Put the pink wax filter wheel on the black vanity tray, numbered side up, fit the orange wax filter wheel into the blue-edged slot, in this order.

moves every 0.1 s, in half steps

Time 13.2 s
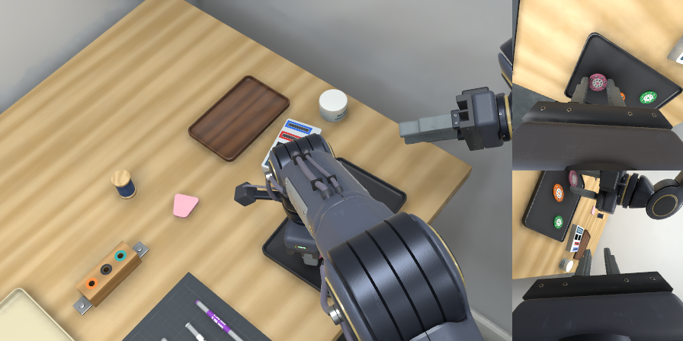C557 R536689387406532511467410473024e559608345 L502724360504600499525500597034e517619300

L500510497
L501510498
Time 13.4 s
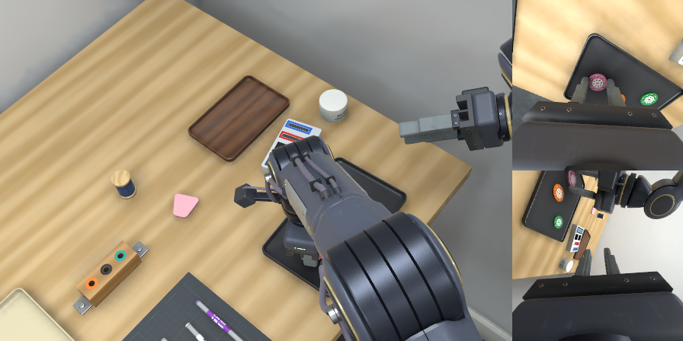C557 R536689387406532511467410473024e559608345 L502726360504600499525500597034e517619301

L501510498
L501508498
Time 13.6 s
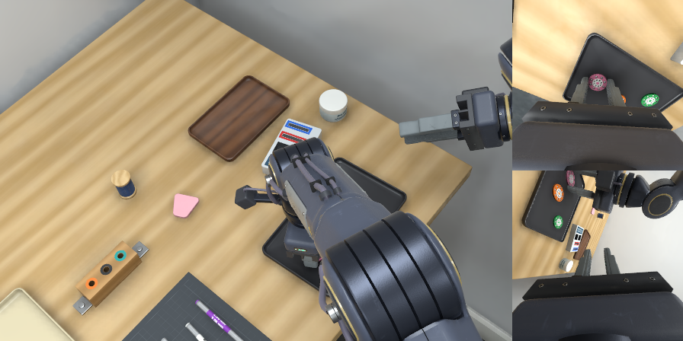C557 R536689387406532511467410473024e559608345 L502727360504600499525500597034e517620301

L501498498
hold
hold
